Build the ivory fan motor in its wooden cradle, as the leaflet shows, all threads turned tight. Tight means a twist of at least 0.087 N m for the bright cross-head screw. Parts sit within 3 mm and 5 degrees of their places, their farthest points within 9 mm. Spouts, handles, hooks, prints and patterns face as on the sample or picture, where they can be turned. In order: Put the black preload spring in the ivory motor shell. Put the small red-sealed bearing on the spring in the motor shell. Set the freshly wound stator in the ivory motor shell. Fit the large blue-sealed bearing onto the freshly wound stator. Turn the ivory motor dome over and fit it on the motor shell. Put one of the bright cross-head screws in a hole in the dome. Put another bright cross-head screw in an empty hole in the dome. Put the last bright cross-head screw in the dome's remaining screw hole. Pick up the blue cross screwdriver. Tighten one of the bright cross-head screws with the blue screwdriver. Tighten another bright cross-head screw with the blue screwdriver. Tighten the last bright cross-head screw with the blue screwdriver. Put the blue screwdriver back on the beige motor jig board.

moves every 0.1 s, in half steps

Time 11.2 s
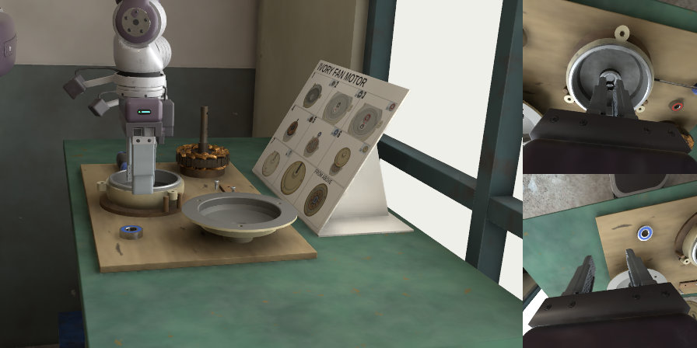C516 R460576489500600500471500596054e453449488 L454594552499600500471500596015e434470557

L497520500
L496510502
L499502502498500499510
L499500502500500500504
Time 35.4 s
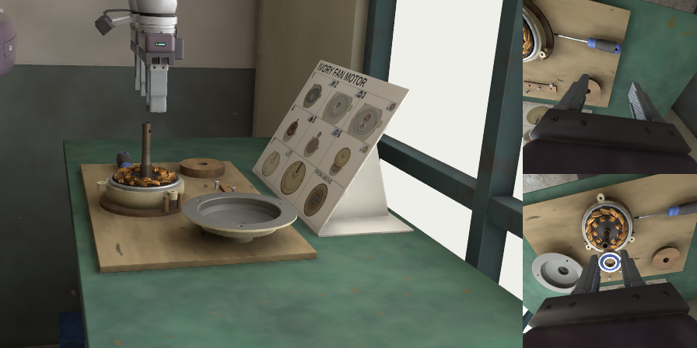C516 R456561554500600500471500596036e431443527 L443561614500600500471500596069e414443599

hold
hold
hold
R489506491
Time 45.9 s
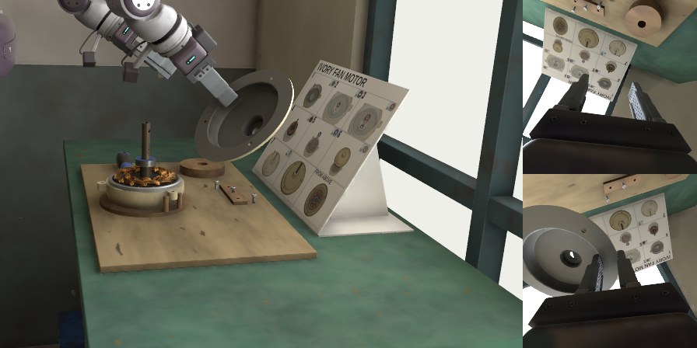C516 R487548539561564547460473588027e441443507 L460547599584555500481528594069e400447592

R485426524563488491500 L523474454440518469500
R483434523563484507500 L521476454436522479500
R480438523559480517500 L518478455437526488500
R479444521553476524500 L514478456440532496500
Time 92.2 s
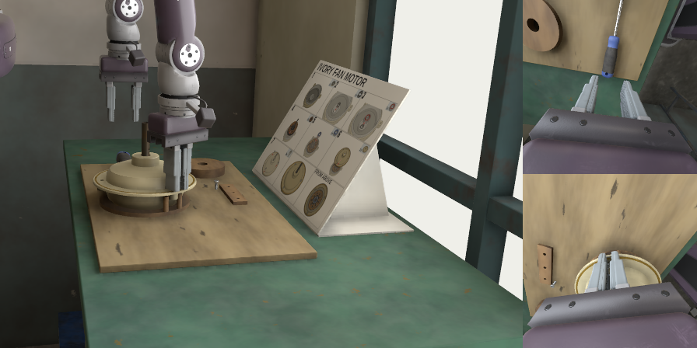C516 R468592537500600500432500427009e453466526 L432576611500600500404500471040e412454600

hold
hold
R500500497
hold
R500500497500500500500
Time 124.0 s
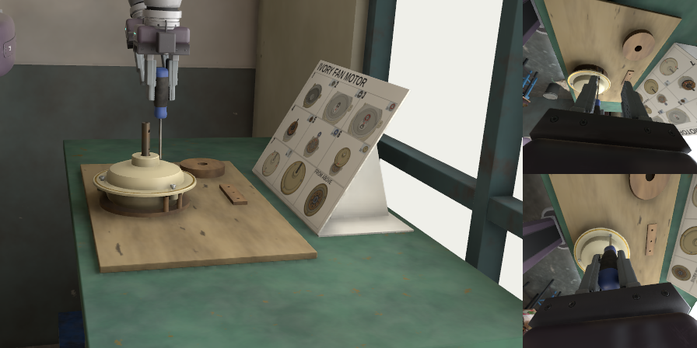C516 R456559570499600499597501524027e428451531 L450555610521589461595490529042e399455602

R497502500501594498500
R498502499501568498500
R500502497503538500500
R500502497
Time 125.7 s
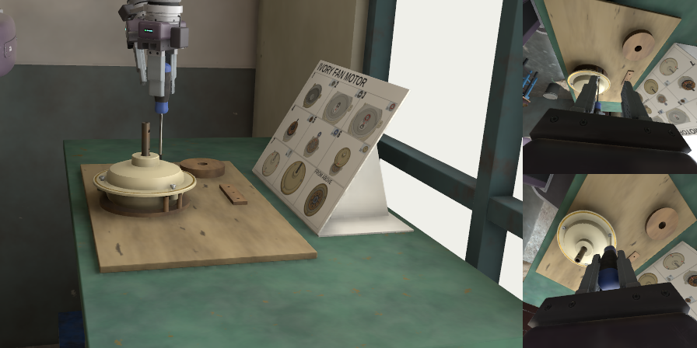C516 R457557570500600500528500596027e427449530 L450555610521589461595490529042e399455602

R500496500498390499500
R499498502500390500500
R499498502500390500500
R497498500501388498500
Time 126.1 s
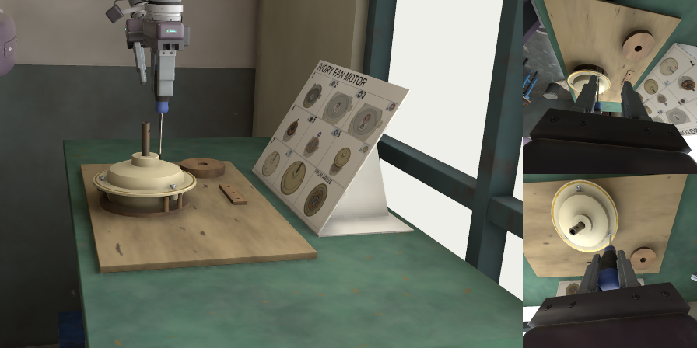C516 R457557571500600500449500586027e427450530 L450555610521589461595490529042e399455602

R497496500501388498500
R497496500500390500500
R496498502500390500500
R494498500500388500500
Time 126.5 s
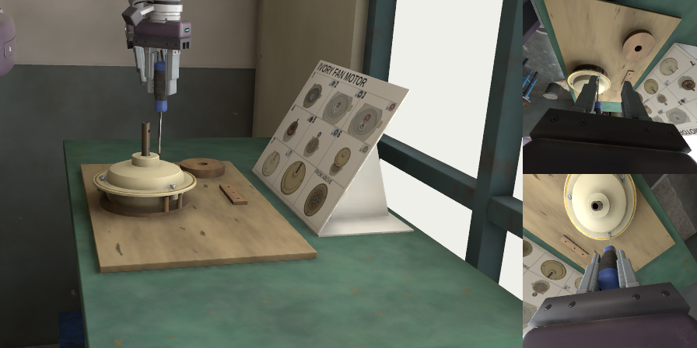C516 R456556571500600500402500521027e427449531 L450555610521589461595490529042e399455602

R493498499500388497500
R494498498500388497500
R494498498500388500500
R494496498500388500500
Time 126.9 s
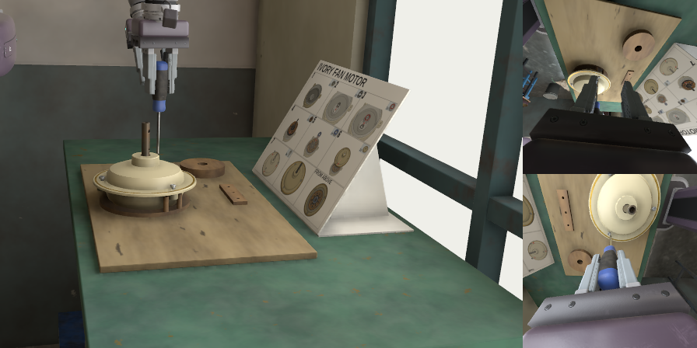C516 R455556572500600500418500442027e426449531 L450555610521589461595490529042e399455602

R494496498501388498500
R493496496501388498500
R494498495500394500500
R495498496500412500500
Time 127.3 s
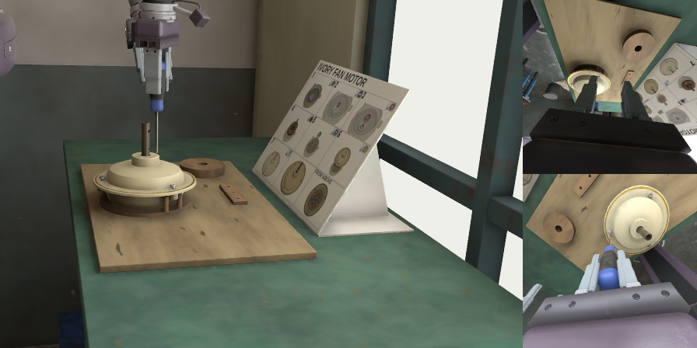C516 R454556571500600500485500401027e426449530 L450555610521589461595490529042e399455602

R497498497500436500500
R498496496501466498500
R498498496
R498498496500498500500
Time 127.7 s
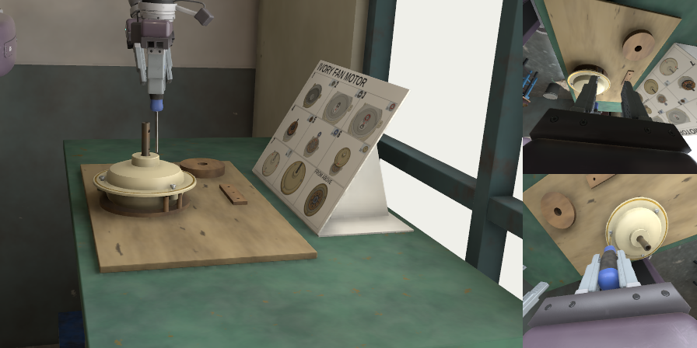C516 R454556571500600500506500400027e426448530 L450555610521589461595490529042e399455602

hold
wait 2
R498498499
R501500498
R507506498500504500500
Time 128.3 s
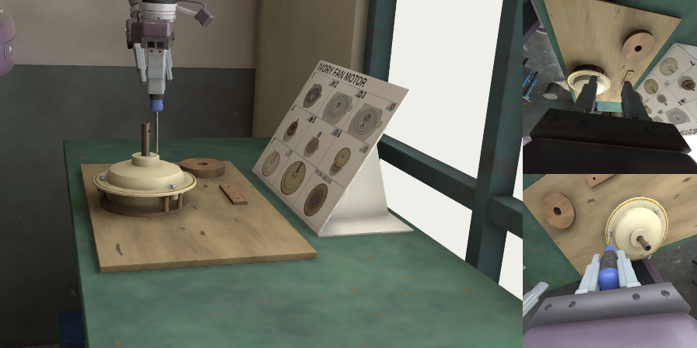C516 R454556571500600500507500400027e426449530 L450555610521589461595490529042e399455602

R508510497500506500500
R504512498501506498500
R501512498501520498500
R498506499500540500500
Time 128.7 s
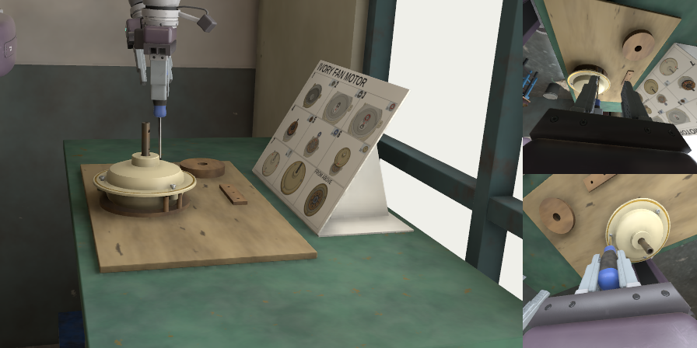C516 R456559571500600500498500400027e427451531 L450555610521589461595490529042e399455602

R500502500502568501500
R501502498502596501500
R503502497502614501500
R503502497500620500500
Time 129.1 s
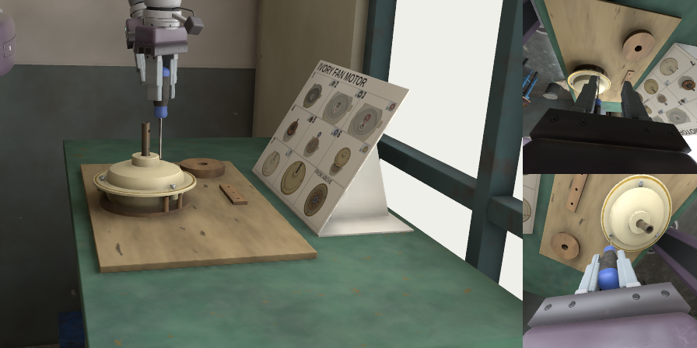C516 R456559571500600500438500422027e428451531 L450555610521589461595490529042e399455602

R501502496500620500500
R501502496500620500500
R500502494502622501500
R500502494502620501500
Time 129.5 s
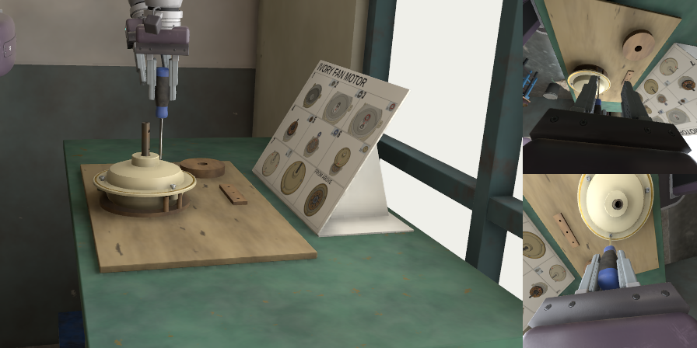C516 R457559571501600500400501499027e428451531 L450555610521589461595490529042e399455602

R500502494502620501500
R498502493502622501500
R497502495502622501500
R497502495500620503500
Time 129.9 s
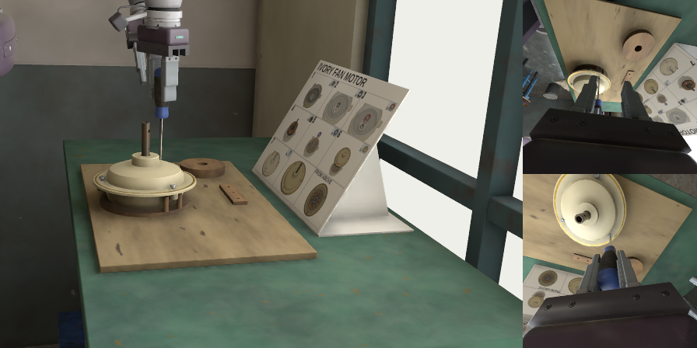C516 R457559570501600500436501577027e428451531 L450555610521589461595490529042e399455602

R497502495500622503500
R495502496502622501500
R495502496502620501500
R495502496502620501500
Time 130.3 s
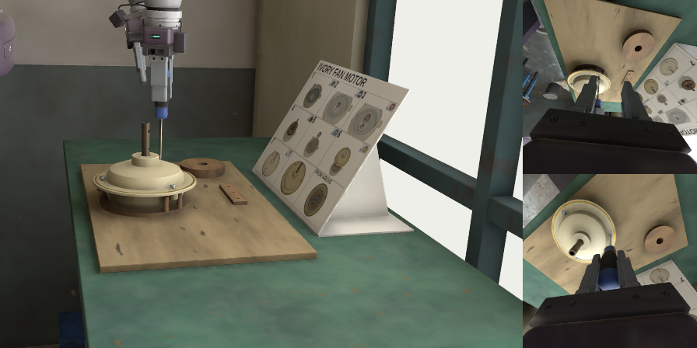C516 R457559570501600499520501598027e428451531 L450555610521589461595490529042e399455602

R494502498502620501500
R494502498502622501500
R496502499502620501500
R496502499502620501500
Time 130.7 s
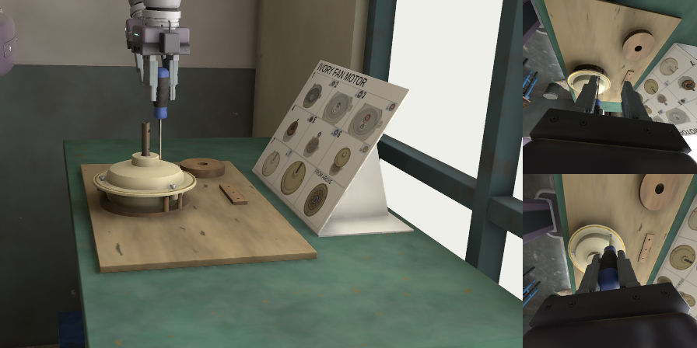C516 R456559570500600499589501546027e428451531 L450555610521589461595490529042e399455602

R496502499503608500500
R496502499503584500500
R498502499502554501500
R498502499502524501500
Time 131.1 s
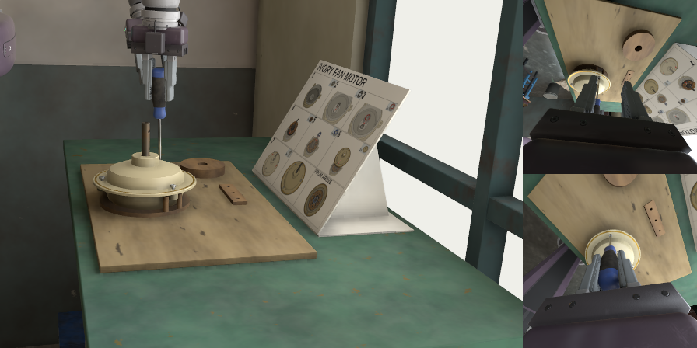C516 R456559570500600499599500486027e428450531 L450555610521589461595490529042e399455602

hold
hold
R497494497
R497488497501496498500
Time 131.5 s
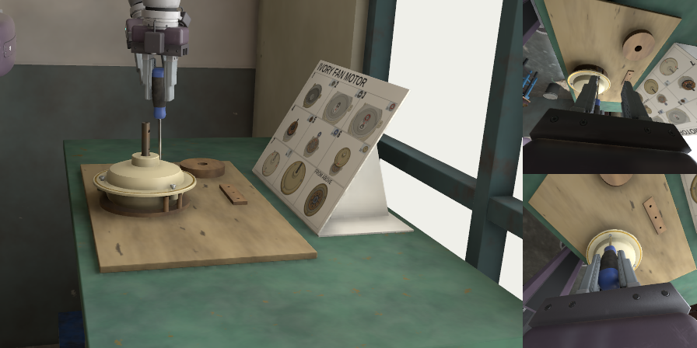C516 R456559570500600500598500483027e427450531 L450555610521589461595490529042e399455602

R498486496500478500500
R498490496500452500500
R500494494500424500500
R501496496500402500500
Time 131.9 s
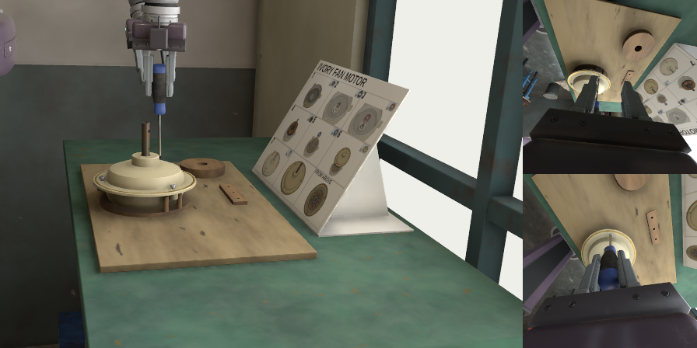C516 R456557570500600500599500516027e427449530 L450555610521589461595490529042e399455602

R501496496500392500500
R501498498500390500500
R501498498500388500500
R501498498500388500500
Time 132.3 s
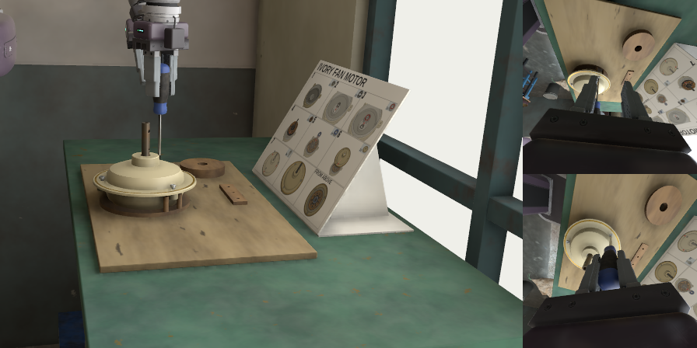C516 R456557570500600499556501583027e427449530 L450555610521589461595490529042e399455602

R500496497501390498500
R498496499501390498500
R500498500500388500500
R499498502500388500500
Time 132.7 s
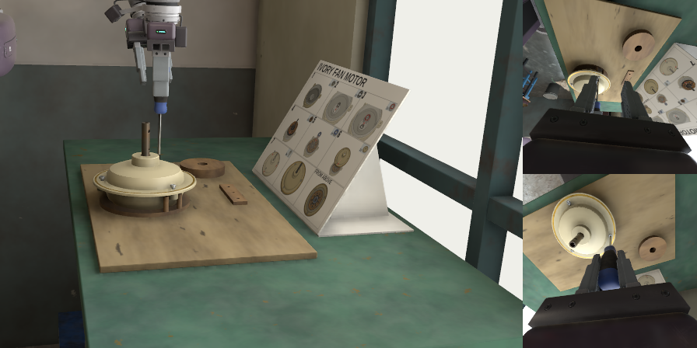C516 R456557570500600500477500597027e427449530 L450555610521589461595490529042e399455602

R499498502500388500500
R497496500498390499500
R497496500500390497500
R494498500501388498500
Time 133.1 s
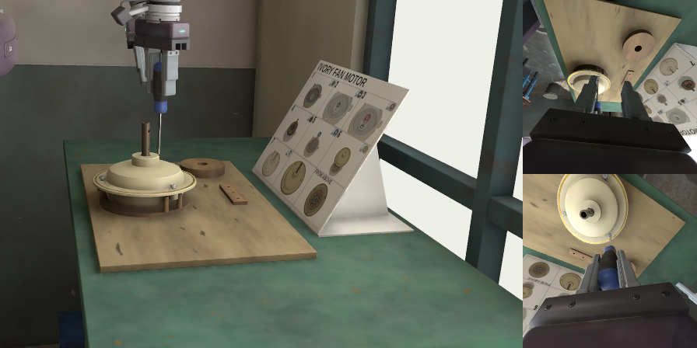C516 R456557571500600500413501549027e427449531 L450555610521589461595490529042e399455602

R494498500500388500500
R496498499500388500500
R496498499500388500500
R494498498501388498500
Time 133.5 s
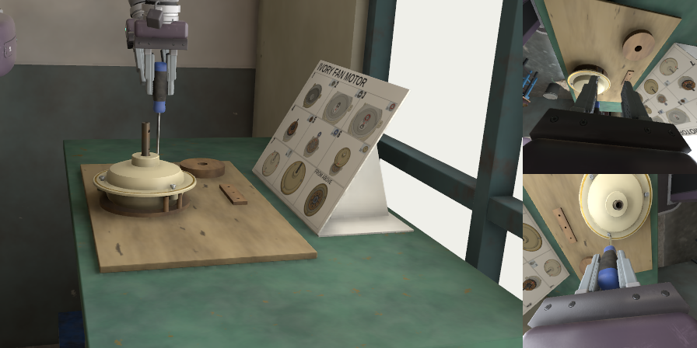C516 R455557571500600500405500469027e427449531 L450555610521589461595490529042e399455602

R494496498501390498500
R493496496501390498500
R493496496498388499500
R495498496498392499500
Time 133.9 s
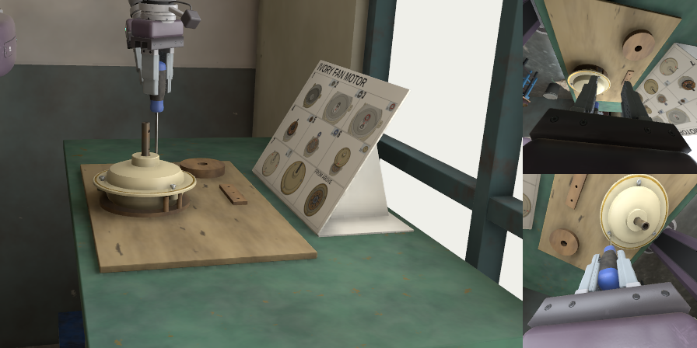C516 R454556571500600500459500409027e426448531 L450555610521589461595490529042e399455602

R497498497500412500500
R497498497503436500500
R498498496501466498500
R498498496
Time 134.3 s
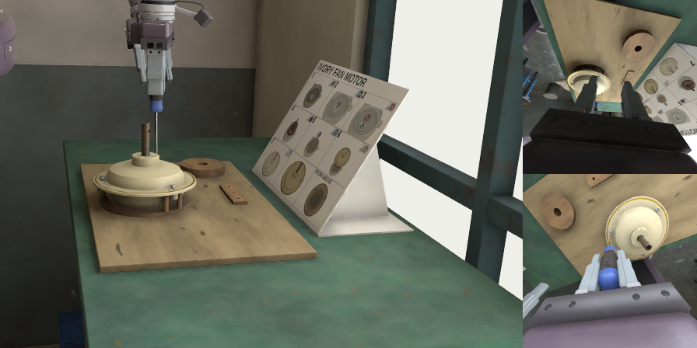C516 R454556571500600500506500400027e426448531 L450555610521589461595490529042e399455602

R497496497500498500500
hold
hold
hold
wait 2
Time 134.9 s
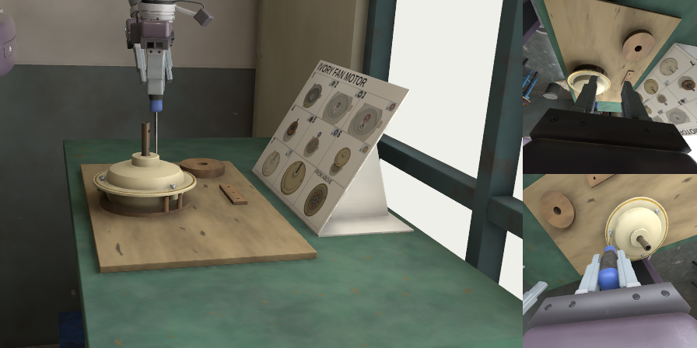C516 R454556571500600500507500400027e426448531 L450555610521589461595490529042e399455602

R500498494
hold
hold
R498498499
hold
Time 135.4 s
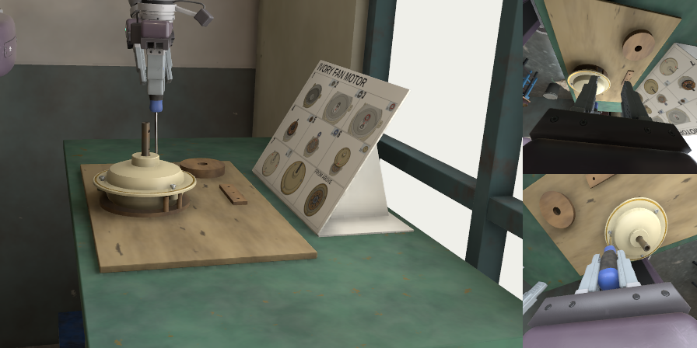C516 R454556571500600500507500400027e426448530 L450555610521589461595490529042e399455602

R501500498
R510506498500504500500
R510510498500506500500
R504512498500506500500
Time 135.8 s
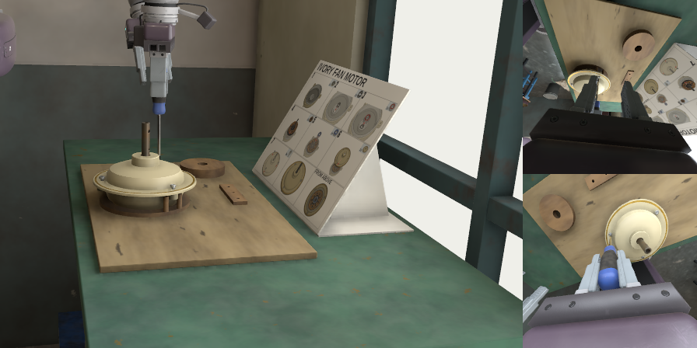C516 R455558571500600500505500400027e427449531 L450555610521589461595490529042e399455602

R501510498500518500500
R498508499500540500500
R500504497500568500500
R501502498500596500500
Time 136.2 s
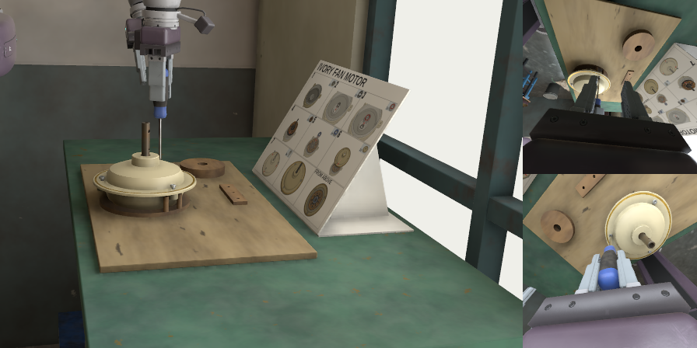C516 R456559571500600500476500403027e428451532 L450555610521589461595490529042e399455602

R503502497500614500500
R504502495500622500500
R502502494500622500500
R501502493500620500500
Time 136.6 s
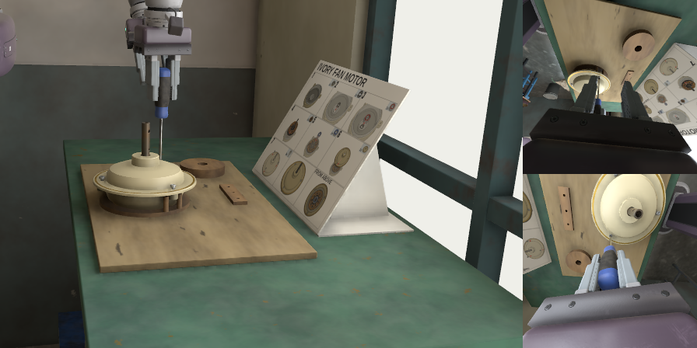C516 R457559571500600500410500455027e428451532 L450555610521589461595490529042e399455602

R501502493500620500500
R500502494500622500500
R498502493499622502500
R498502493499620502500
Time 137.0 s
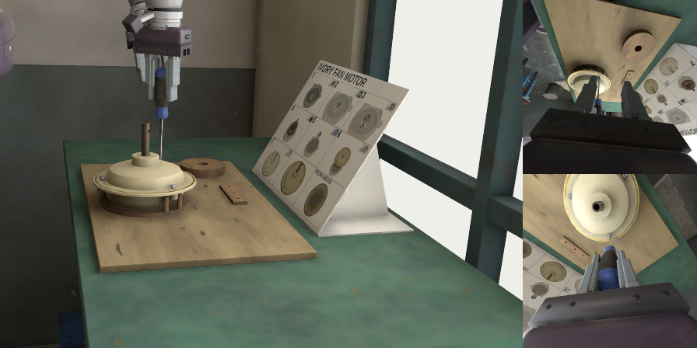C516 R457559571501600500409501541027e428451532 L450555610521589461595490529042e399455602

R498502493502622501500
R497502492502622501500
R497502495502620501500
R495502496500620503500
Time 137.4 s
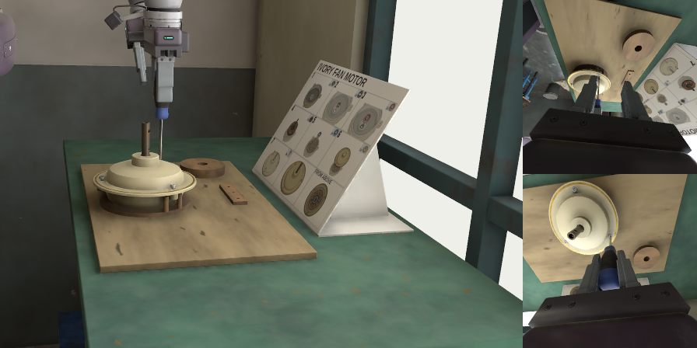C516 R457559570501600500475500597027e428450531 L450555610521589461595490529042e399455602

R495502496500622503500
R494502498502622501500
R494502498502620501500
R496502499502622501500
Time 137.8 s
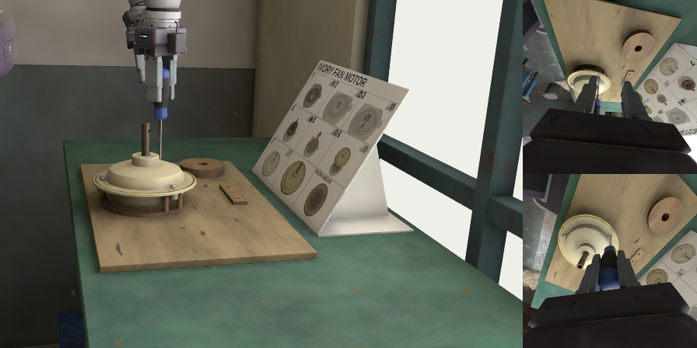C516 R456559570501600499560500580027e428450531 L450555610521589461595490529042e399455602

R496502499502622501500
R496502499502620501500
R496502499502606501500
R498502499502584501500
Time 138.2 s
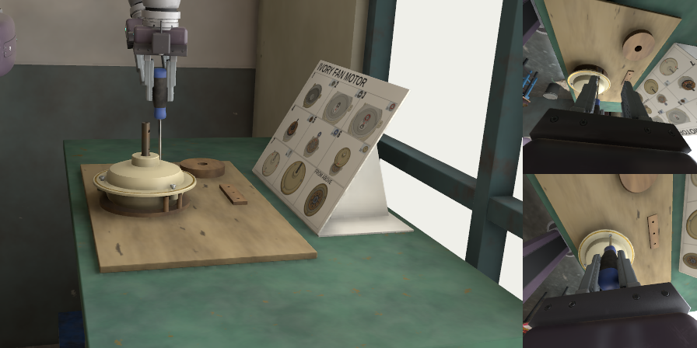C516 R456559570500600499600500508027e428450532 L450555610521589461595490529042e399455602

R498498499502554501500
R497492497501524498500
R497486497501494498500
R498486496500466500500
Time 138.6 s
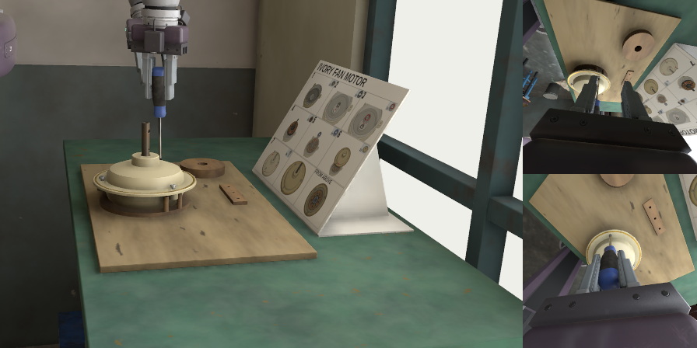C516 R456558570500600500599500487027e427449531 L450555610521589461595490529042e399455602

R500492494500438500500
R500496494500412500500
R501498496500396500500
R500498497500390500500
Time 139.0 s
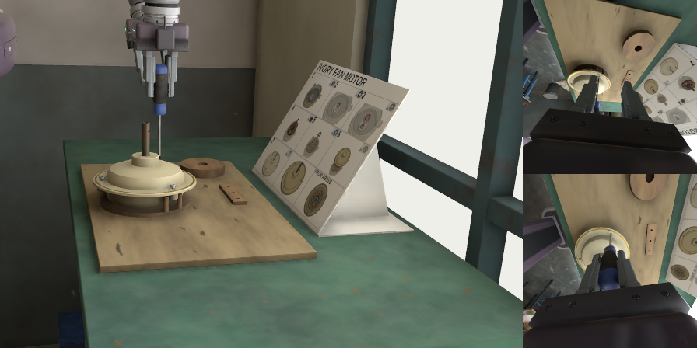C516 R456557570500600500590500544027e427449531 L450555610521589461595490529042e399455602

R500498497500388500500
R500496497501390498500
R501496498501388498500
R501496498498390499500
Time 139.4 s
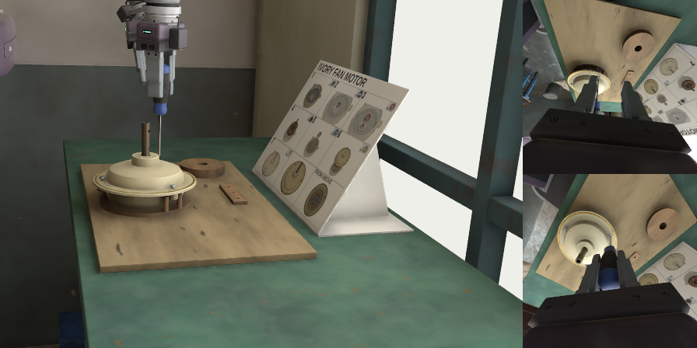C516 R456557570500600500528500596027e427449530 L450555610521589461595490529042e399455602

R500498500498390499500
R499498502500390500500
R499498502500388500500
R498496499501388498500
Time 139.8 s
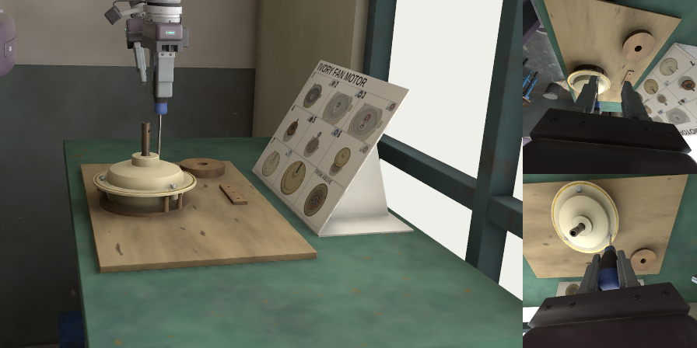C516 R456557570500600499448500586027e428449531 L450555610521589461595490529042e399455602

R497496500501388498500
R497496500500388500500
R496498499498388499500
R494498500501390498500
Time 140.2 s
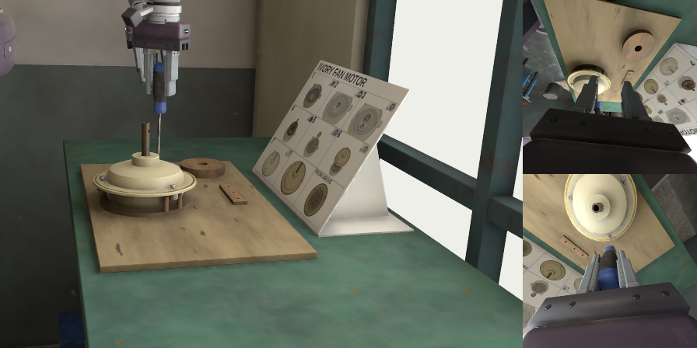C516 R456557571500600500402500519027e427449531 L450555610521589461595490529042e399455602

R494498500501390498500
R496496499500388500500
R494496498498388499500
R494498498501388498500
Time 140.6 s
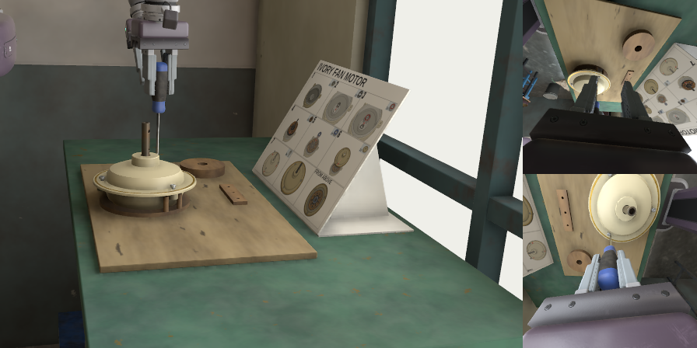C516 R455557571500600500419500441027e427449531 L450555610521589461595490529042e399455602

R494498498501390498500
R495496496500388500500
R495496496500402500500
R495498496500424500500
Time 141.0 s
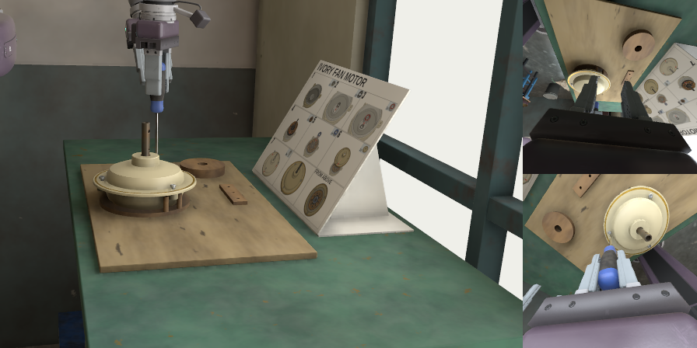C516 R454556571500600500485500401027e426448531 L450555610521589461595490529042e399455602

R495498496501450498500
R497498497501478498500
hold
R500498497500500500500
